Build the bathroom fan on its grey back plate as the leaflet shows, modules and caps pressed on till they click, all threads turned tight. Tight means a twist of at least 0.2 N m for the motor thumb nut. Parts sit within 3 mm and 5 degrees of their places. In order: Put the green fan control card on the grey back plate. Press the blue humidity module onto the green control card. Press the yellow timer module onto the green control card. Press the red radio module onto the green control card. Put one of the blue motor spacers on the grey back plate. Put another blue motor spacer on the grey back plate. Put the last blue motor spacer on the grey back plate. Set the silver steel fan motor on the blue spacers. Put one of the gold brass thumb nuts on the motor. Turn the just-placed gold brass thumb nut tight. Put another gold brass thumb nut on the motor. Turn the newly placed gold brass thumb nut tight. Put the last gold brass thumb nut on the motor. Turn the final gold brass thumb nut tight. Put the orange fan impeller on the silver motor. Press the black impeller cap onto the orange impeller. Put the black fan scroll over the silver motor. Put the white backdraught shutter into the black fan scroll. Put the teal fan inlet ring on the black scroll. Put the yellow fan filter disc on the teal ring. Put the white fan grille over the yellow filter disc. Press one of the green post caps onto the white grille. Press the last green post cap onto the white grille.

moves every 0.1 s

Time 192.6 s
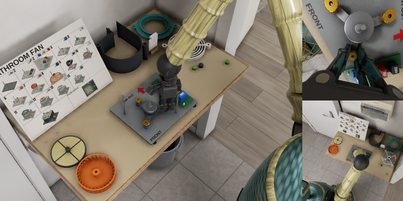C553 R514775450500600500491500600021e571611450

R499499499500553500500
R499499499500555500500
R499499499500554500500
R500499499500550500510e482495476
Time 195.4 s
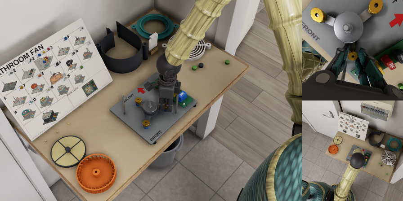C553 R514775450500600500504500600027e569610448

R500500500500470500500
R500500500500494500500
R500500499500522500500
R500500499500545500500
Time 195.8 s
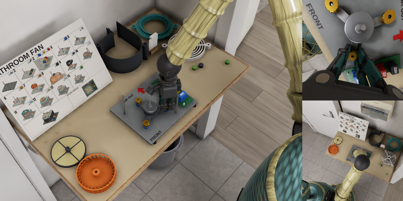C553 R514775450499600500491500600022e572611451

R500500499499554500500
R500500499499555500500
R500500499500554500500
R500500499500550500510
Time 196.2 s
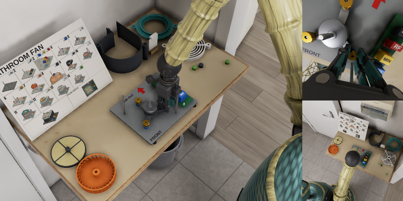C553 R514775450499600500567500574021e560607437

R500500499500531500505
R500499499500506500500
R500499500500478500500
R500500500500456500500e519505525
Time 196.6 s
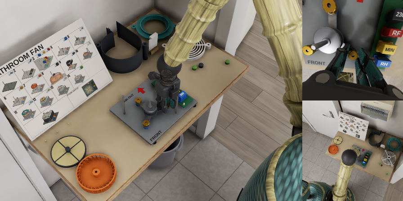C553 R514775449499600500576500565027e559606435

R500500500500447500500
R500500500501446499500
R500500500501446500500e525512531
R500500499500450500500
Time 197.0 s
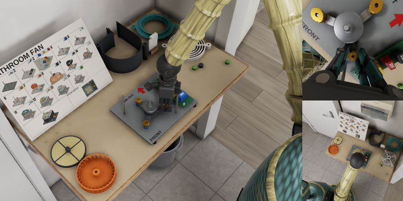C553 R514775449500600500503500600027e569610448

R501500500500469500500
hold
hold
hold
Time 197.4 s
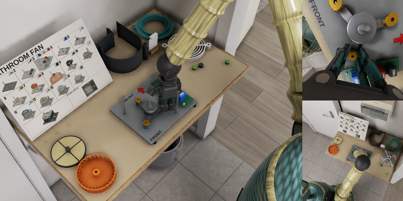C553 R514775449500600500476500597027e574612453

R500500500500501500473
R500500501500505500500
R500500500500524500500
R500499499500544500500
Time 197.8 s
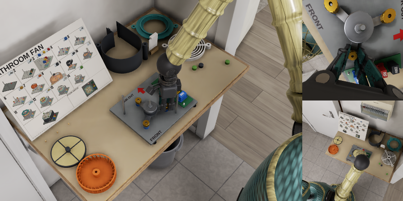C553 R514775450499600500492500600021e571611450

R500499499500553500500e477489471
R500499499500554500500
R500499499499554500500
R500499499499550500510
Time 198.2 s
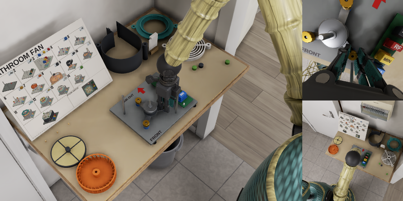C553 R514775450500600500567500574021e561607438

R500499499500531500505
R500499499500506500500
R500500500500478500500
R500500501500456500500
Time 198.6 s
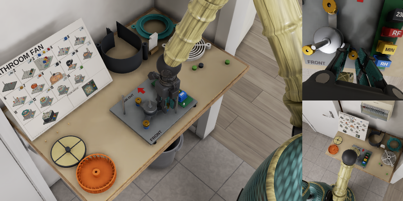C553 R514775449500600500575500566027e559606435

R500500500500447500500e523507529
R500500500500446500500
R500500499501446500500e526512532
R500500499501450500473
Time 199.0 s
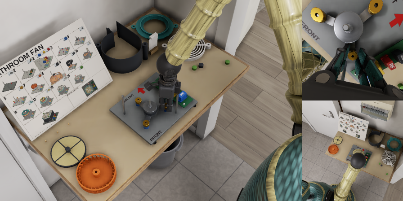C553 R514775450500600500503500600027e570610449

R500500500500470500500
R500500500500495500500
R499500499500523500500
R499500499500544500500
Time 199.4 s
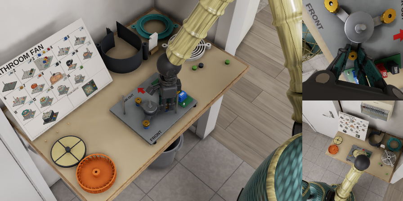C553 R514775450500600500491500600021e572611451

R499499499500553500500
R500499499499555500500
R500499499500554500500
R500499499500550500510e482494476
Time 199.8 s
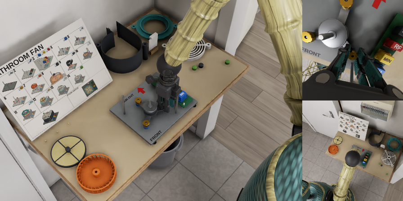C553 R514775450500600500567500575021e560607437

R499499499500531500505
R500499500500506500500
R500500500500478500500
R500500500500456500500
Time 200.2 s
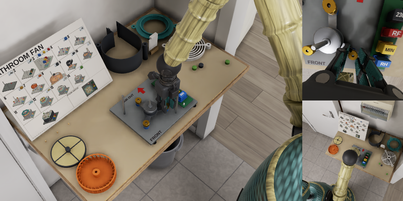C553 R514775449500600500576500566026e560606436

R501500500500447500500
R500500500501446500500
R500500500501446500500e525512531
R500500499500450500473
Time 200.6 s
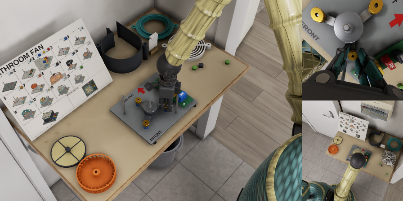C553 R514775449500600500503500600026e570610449

R500500500500470500500
R500500500500495500500
R500500499500523500500
R500500499500544500500
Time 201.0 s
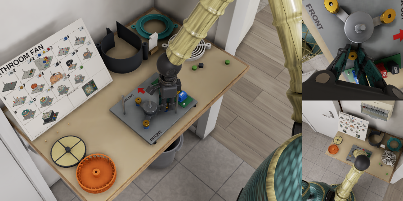C553 R514775450499600500491500600021e572611451

R500500499500553500500
R500500499500555500500e476490471
R500500499500555500500
R500500499499550500510
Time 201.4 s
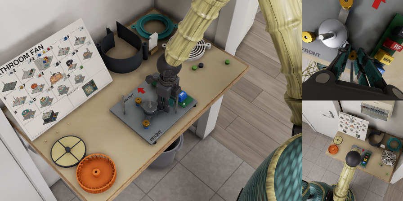C553 R514775450500600500567500574021e561607438

R500500499500531500505
R500499499500506500500
R500499500500478500500
R500500500500456500500
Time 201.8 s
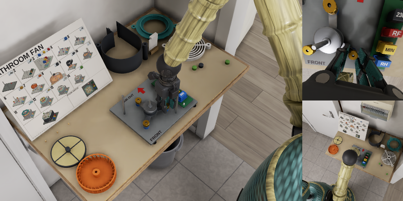C553 R514775449500600500575500566027e560606436

R500500500500447500500
R500500500500446500500
R500500500501447500500e527512533
R500500500501451500473
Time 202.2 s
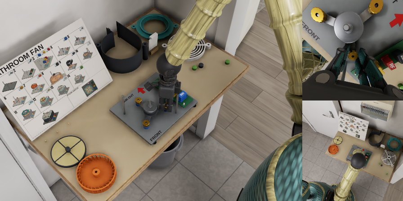C553 R514775450500600500504500600027e570610449

R500500500500470500500
R500500499500494500500
R500500499500522500500
R500500499500544500500
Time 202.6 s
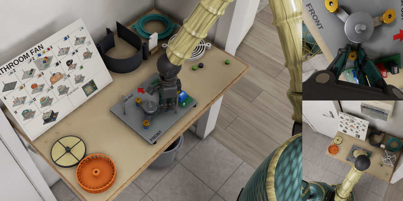C553 R514775450499600500491500600021e572612452

R500500499500553500500
R500500499499555500500
R500500499499555500500
R500499499500550500510e481494476
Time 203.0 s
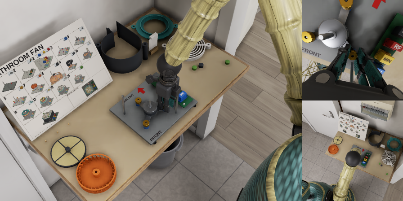C553 R514775450499600500567500574021e561607438

R500499499500530500505
R500499499500506500500
R500500500500478500500
R500500500500456500500
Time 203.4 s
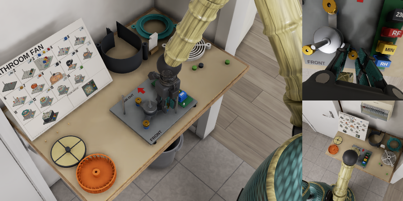C553 R514775449500600500575500566027e560606437

R500500500500448500500
R500500500500446500500
R500500500501446500500e526513532
R500500500501450500473
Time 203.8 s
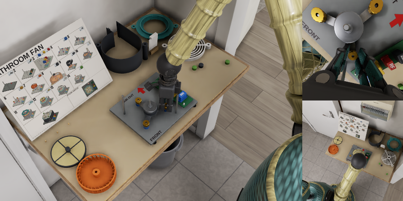C553 R514775450499600500503500600027e571611450

R500500500500470500500
R500500499500495500500
R499500499500523500500
R499500499500544500500
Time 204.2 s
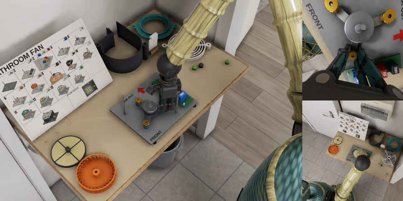C553 R514775450499600500491500600021e572612452

R500500499500553500500
R500500499500554500500
R500499499499554500500e479492473
R500499499499551500500
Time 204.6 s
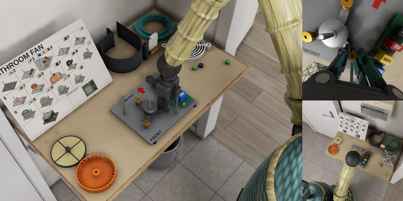C553 R514775450499600500567500575021e561607438

R500499499500532500500
hold
hold
R500499499500499500510
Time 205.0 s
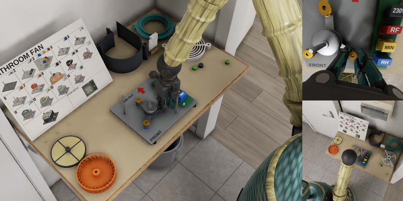C553 R514775450500600500585500553021e558606434

R499499499500496500505
R499499499500485500500e509502511
R500500500500474500500
R500500501500469500500
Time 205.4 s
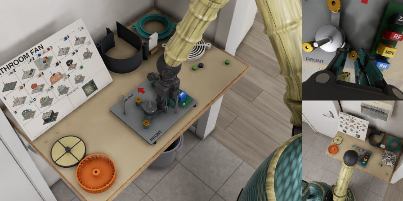C553 R514775449500600500572500570026e561607437

R500500500500470500474
R500500499500481500500
R500500499500496500500
R500500499500513500500
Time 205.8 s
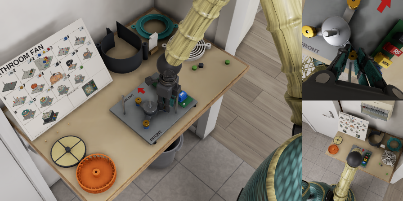C553 R514775450500600500550500587021e564608441

R500500499500527500500
R499500499500532500500
R499500499500531500500
R499500499500520500500
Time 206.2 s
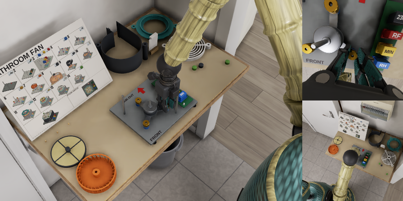C553 R514775450500600500581500559021e559606435

hold
hold
R500500500500500500500
hold
hold
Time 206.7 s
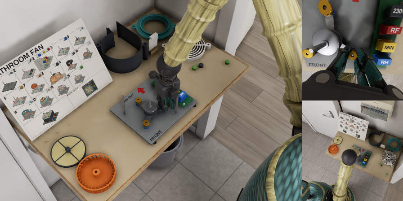C553 R514775450500600500584500554021e558606434

hold
R499500499500500500510
R499500499500497500505
R499500499500487501500
R500500499500477500500
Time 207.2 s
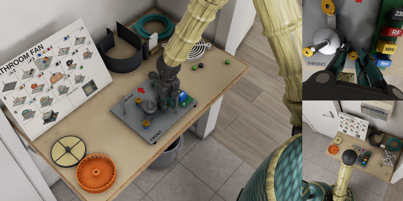C553 R514775450500600500579500561026e559606435

R500499500500473500500
R500500500500474500474
R500500500500484500500
R499500499500497500500
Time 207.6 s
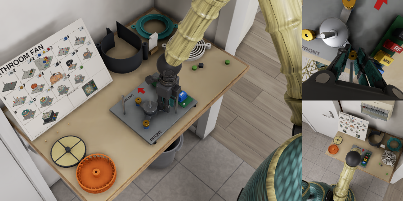C553 R514775450500600500555500584021e563607440

R499500499500512500500
R499500499500523500500
R499500499500529500500
R499500499500529501500
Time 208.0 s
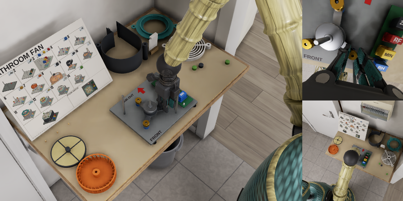C553 R514775450500600500574500567021e559606436

R499500499500519501500
R499500499500509500500
hold
hold
